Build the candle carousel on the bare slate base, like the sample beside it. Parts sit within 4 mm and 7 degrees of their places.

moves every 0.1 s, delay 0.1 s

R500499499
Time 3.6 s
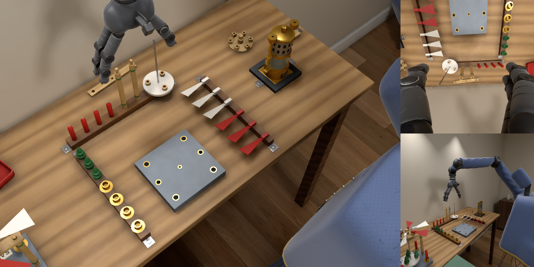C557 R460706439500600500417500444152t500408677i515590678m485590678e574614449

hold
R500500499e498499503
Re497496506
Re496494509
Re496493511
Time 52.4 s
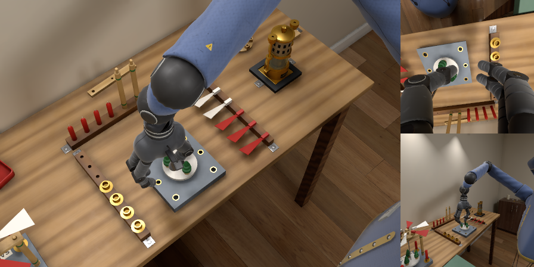C557 R472743383495600502413497452041t500468677i515531678m485531678e553626454

R455522486498496500500e467522479
R456528499498496500500e471526485
R458526514e478524492
R462519529499498501500e487519499
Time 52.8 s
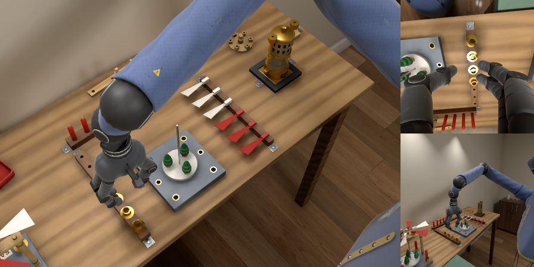C557 R452751377497600499416497446041t500468677i515531678m485531678e539634443

R470514534e493515503
R483519526
R493521513
R498513505
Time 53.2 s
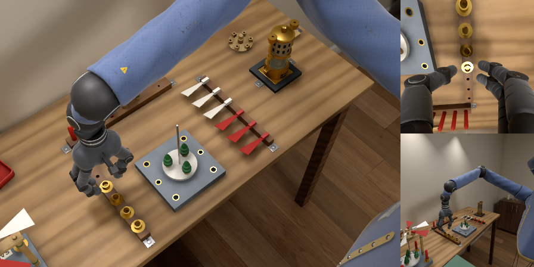C557 R439760388498600497417497444041t500468677i515531678m485531678e534641443

hold
hold
R501499498
R500501498t500506500i500494500m500494500
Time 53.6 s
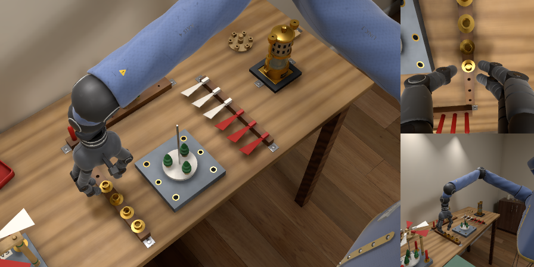C557 R439763390497600498417496444041t500468677i515531678m485531678e533643444

R500504499
R500507499t500506500m500494500
R500508499t500506500i500494500m500494500
R501508499t500506500i500494500m500494500
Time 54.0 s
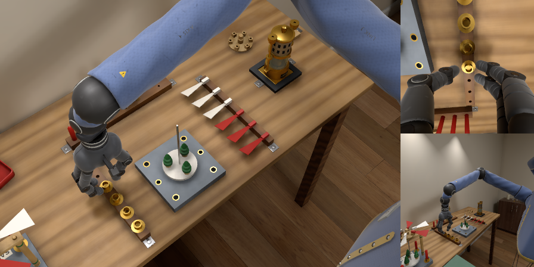C557 R439765390497600498417496444030t500473677i515526678m485526678e533644444

R501506499t500506500i500494500m500494500
R500503499t500506500i500494500m500494500
Rt500506500i500494500m500494500
Rt500506500i500494500m500494500
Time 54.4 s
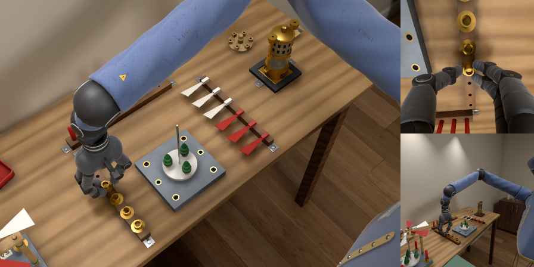C557 R439768390497600498417496444016t500480677i515519678m485519678e532646445

R501500499t500503500i500499500m500494500
Rt500502499i500497499m500499499
Rt500505498i500495498m500497499
R501501499501500500500t500507497i500493497m500496498
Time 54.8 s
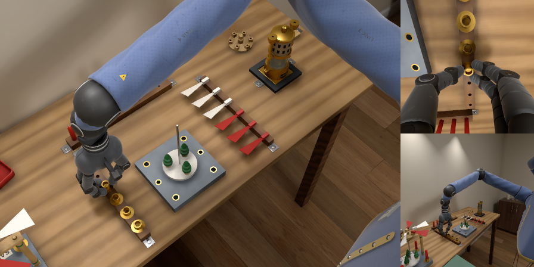C557 R438768390496600498417496444011t500483678i515518679m485515679e532646445

hold
R501500499
R501498499
R501492499
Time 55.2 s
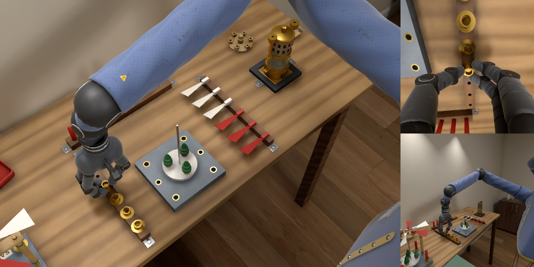C557 R438768390496600498417496444010t500484677i515518679m485515678e532646445

R501483499t500504498i500497499e502491496
R501475499500499500500t500503499e505485496
R506470503500498500500e510483500
R517467511500495500500e520479510
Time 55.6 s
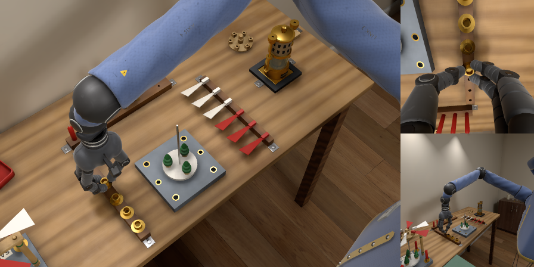C557 R439762390496600498417496444008t500485676i515515678m485515678e534642444

R529470520500493500500
R538479527500492500500
R541495529500492499500t500504499e533492532
R538513527500492499500t500505498m500496498e526502530
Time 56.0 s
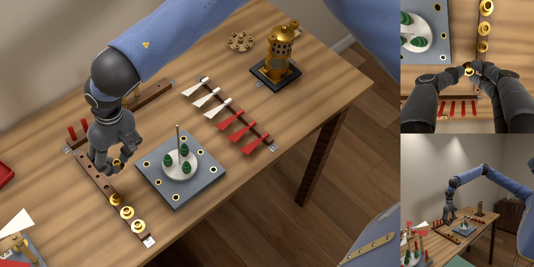C557 R450750398496600498423495437008t500484677i515515678m485515678e546633452

R529526520500493499500i500497499e516510525
R517531510500495499500t500503499i500498500m500497499e504516516
R506526503
R501513499
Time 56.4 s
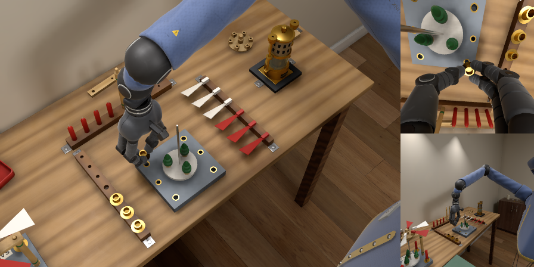C557 R462760407496600497430496429008t500485677i515516678m485515678e554635463

hold
hold
R501498498500499500500
R500499499
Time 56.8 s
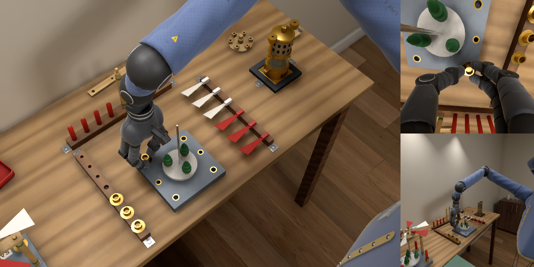C557 R462763407497600498430496429008t500485677i515516678m485515678e553638464

R500500499499500500500
R501501499497500499500
R501502499497500499500
R500502499
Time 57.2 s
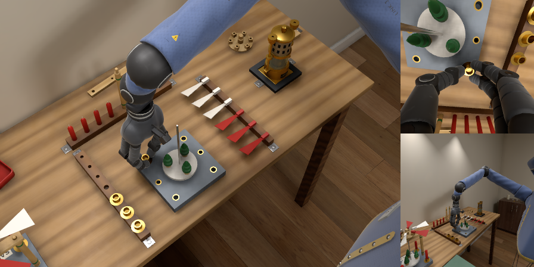C557 R463764407497600495430495428008t500485677i515516678m485515678e554639465

R500503499
R500505499
R500507499
R500507499
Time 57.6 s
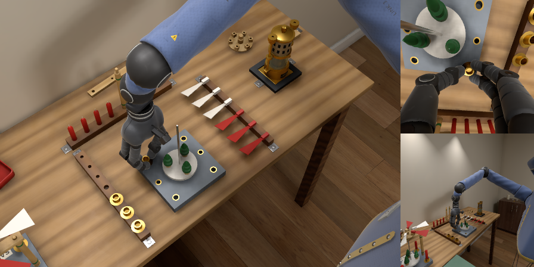C557 R463766407498600494430494429008t500485677i515516678m485515678e553640466

R500504498
R501501498
hold
hold
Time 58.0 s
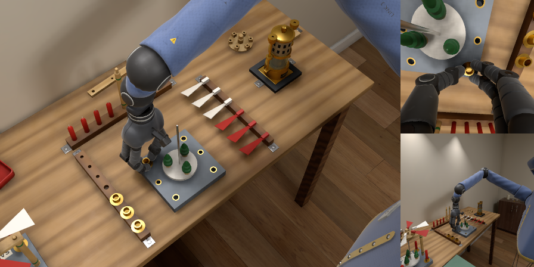C557 R463768407498600494430494429008t500484677i515516678m485515678e553642466

Ri500498499m500498499
Rt500501500i500499500m500499500
Rt500499500i500501500m500501500
Rt500498500i500502500m500502500
Rt500497500i500504500m500504500
Rt500496500i500505500m500505500
Rt500489500i500511500m500512500
Rt500485499i500517499m500518500
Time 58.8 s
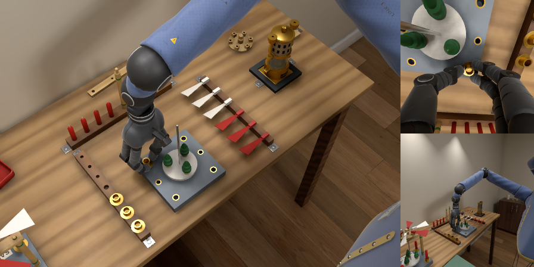C557 R463768407498600494430494429014t500482677i515519678m485518678e553642466

Rt500485499i500511499m500512500
Rt500488500i500505500m500505501
R500498499t500496500
R500489499t500500501m500499500
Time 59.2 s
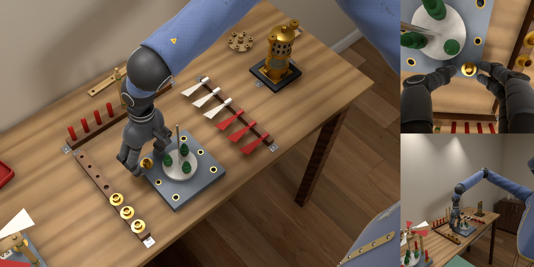C557 R463768407498600494430494429044t500466676i515532678m485532678e553642466

R499477498500501500500t500502500i500499500e505488497
R496466492500505500500t500503500e503482491
R491461483501509500500t500502500
R485463474502512500500
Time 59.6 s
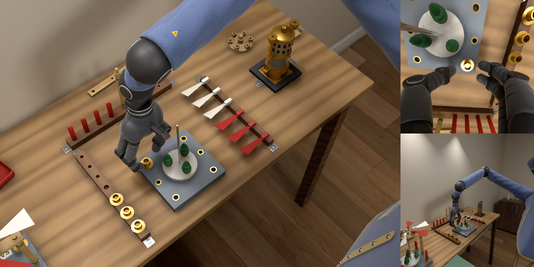C557 R462760406497600494428494431042t500466676i515531678m485531678e554637465

R480469466502513500500
R477484463501513500500e475498470
R476501461501514500500e470507470
R478517464501513500500e467517474
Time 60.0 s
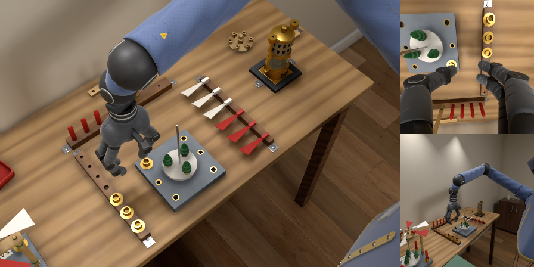C557 R454748394496600497417495445041t500467677i515531678m485531678e548632454

R482529469501512500500e468524480
R489533480501509500500e476525489
R496530491500506500500e485522497
R500517497500503501500e493514502
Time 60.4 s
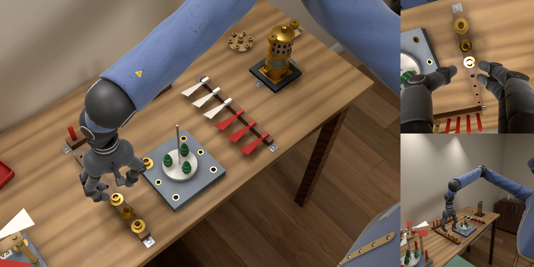C557 R447758381497600499408497461041t500468677i515531678m485531678e535640444

R501506498
hold
hold
R500503500t500505500i500495500m500495500
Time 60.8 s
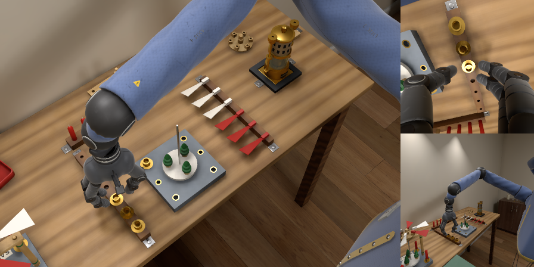C557 R446763381496600499407496463041t500468677i515531678m485531678e534643445

R499507500
R499509500t500505500i500495500
R500508499t500505500i500495500m500495500
R501506499t500505500i500495500m500495500
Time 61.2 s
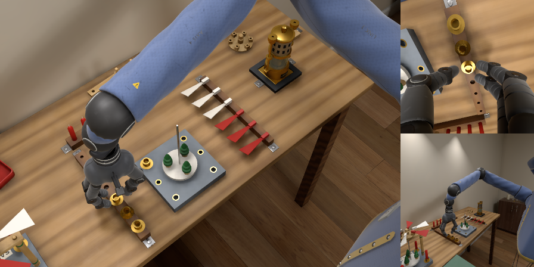C557 R446766381496600498407496463032t500472676i515527678m485527678e533645445

R501504499t500505500i500495500m500495500
Rt500505500i500495500m500495500
R500500499t500505500i500495500m500495500
Rt500505500i500495500m500495500
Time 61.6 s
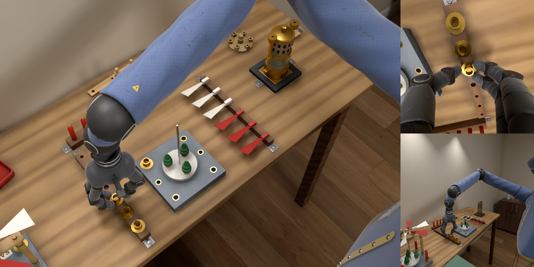C557 R446768381496600498407496463021t500478676i515521678m485521678e532646446

Rt500505500i500495500m500495500
Rt500505500i500499500m500499500
Rt500501499i500498499m500499499
R500498499t500503498i500496498m500497498
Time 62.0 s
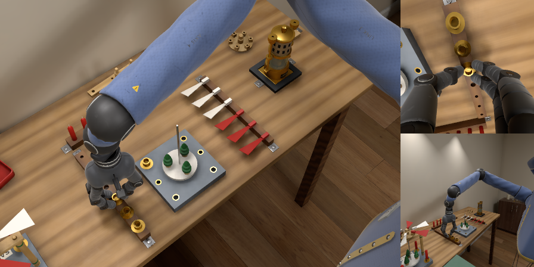C557 R446768381496600498407496463013t500483677i515518679m485518679e532647445

R500492499t500504498i500495498m500495498
R500485499
R501478500e505488497
R502472502e508484498
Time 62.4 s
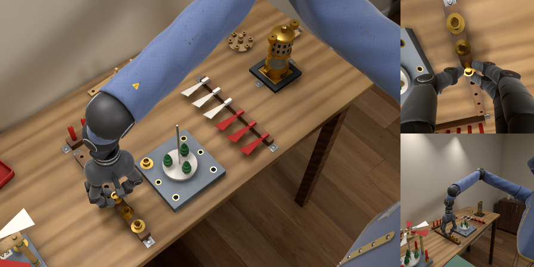C557 R446765381496600499407496463012t500483676i515518678m485518678e533645445

R504466513e514482504
R506463525e520481512
R509463535e525481517
R511465540e527482519
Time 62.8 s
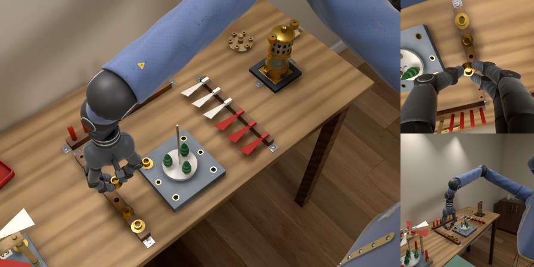C557 R447752387496600499407496463012t500483676i515518678m485518678e540637447

R515470542e529484520
R519474542e531487522
R525481541e533491525
R531491539e533496528
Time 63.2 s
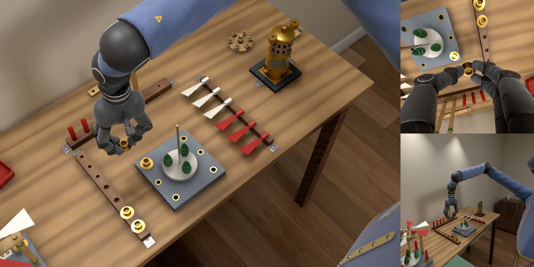C557 R453739405496600498407495463012t500483676i515518678m485518678e553629457

R537505532e533502531
R539518524e530509531
R540527518e527514530
R540531513e525517529
